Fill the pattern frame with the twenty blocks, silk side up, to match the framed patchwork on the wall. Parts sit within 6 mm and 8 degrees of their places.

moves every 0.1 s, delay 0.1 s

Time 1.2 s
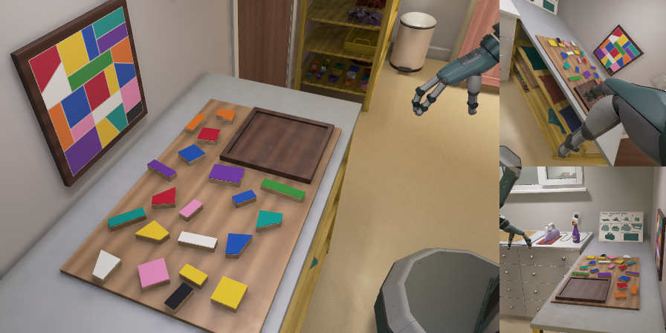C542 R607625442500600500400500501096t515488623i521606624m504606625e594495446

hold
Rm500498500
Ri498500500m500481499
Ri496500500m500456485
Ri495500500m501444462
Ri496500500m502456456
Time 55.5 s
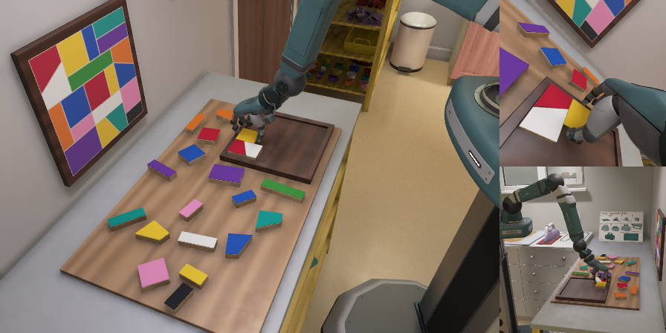C542 R498674483501600506415498552036t515512624i515582625m506544565e550540449

Rm500500503
Ri500501500m500500506
Rm500499507
Rm500500506
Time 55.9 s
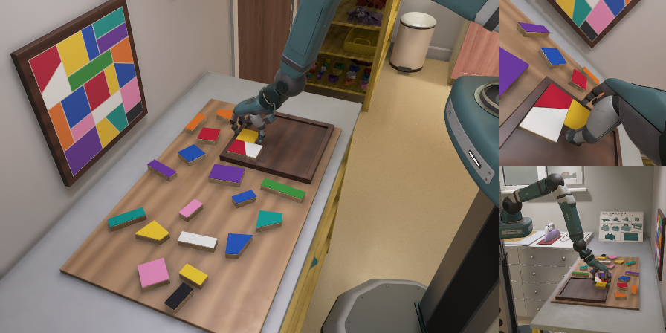C542 R498674483501600506415498552041t515508624i515585625m506544567e550540449

Rm500500504
hold
hold
R500493500
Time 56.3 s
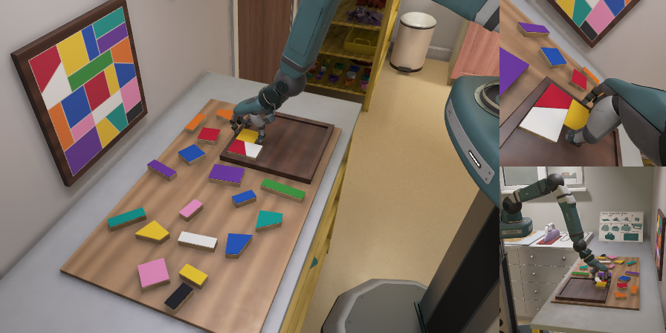C542 R498674483501600506415498552041t515508624i515585625m506544574e550540449

R500487498501499500500
R500485484503493499500
R499486467506486498500i500501500
R497489451509480497500
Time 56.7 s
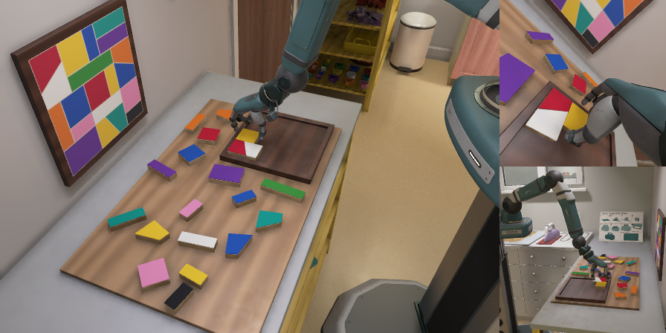C542 R498669478502600510411497546041t515508624i515585625m506544574e550536447

R498493440510476497500
R498498436511473497500
R498503435512472498500
R498507437512473498500
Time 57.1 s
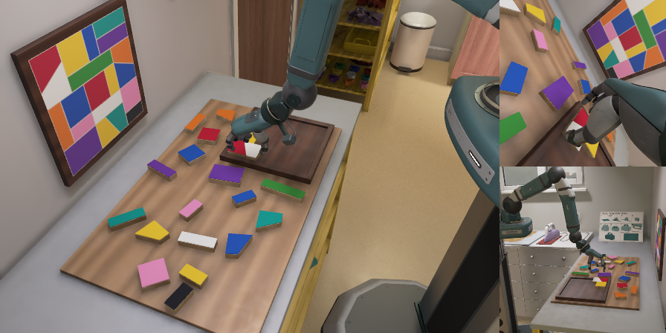C542 R497666454499596526400496509042t515508624i515586625m506544574e546530435

R499510440511474499500
R499511448509478500500
R499511459507482500500
R500509472505488500500
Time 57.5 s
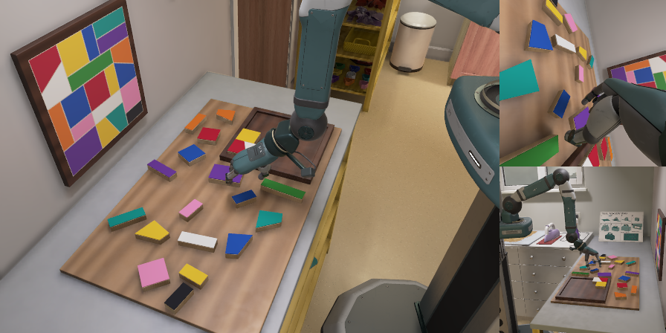C542 R497670431488591540404499473042t515508624i515586625m506544574e540533421

R500507483503493500500
R500504491501497500500
R500502496500499500500
hold
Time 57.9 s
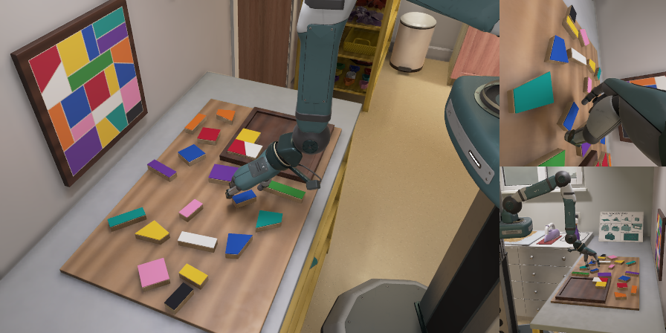C542 R497673425484589542407500464042t515508624i515586625m506544574e537536416

hold
R499504500
R499508500
R500509500
